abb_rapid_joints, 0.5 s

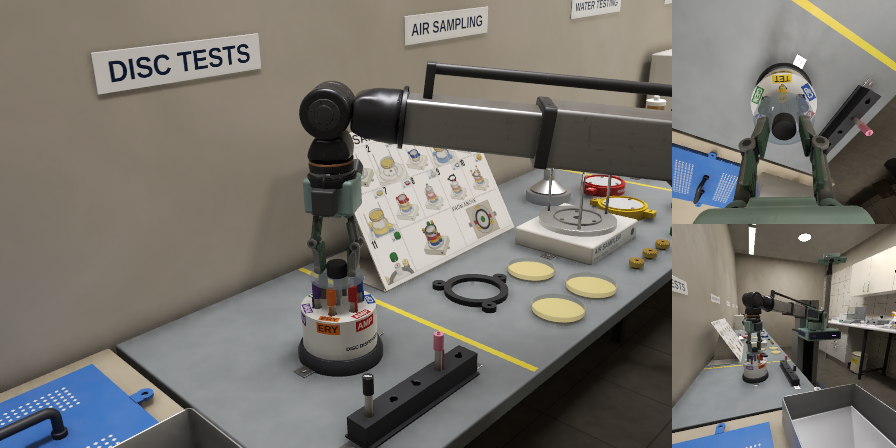R joints 52 97 153 153 0 -97 -81, 513 -603 152, 0 0 -100, -48 87 0, 39. Torso joints 582. Base. Camera 1109 55 554, -63 -69 -36, -73 68 -4
MoveAbsJ [52.5,96.6,153.2,153.2,-0.1,-96.8,-81.5], vmax, fine, tool0;
g_MoveTo 38.6;
Set_torso [581.6];
Set_base [0.0,0.0,0.0];

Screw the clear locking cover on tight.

MoveAbsJ [52.4,96.6,153.1,153.1,-0.1,-96.8,-99.7], vmax, fine, tool0;
g_MoveTo 0.0;
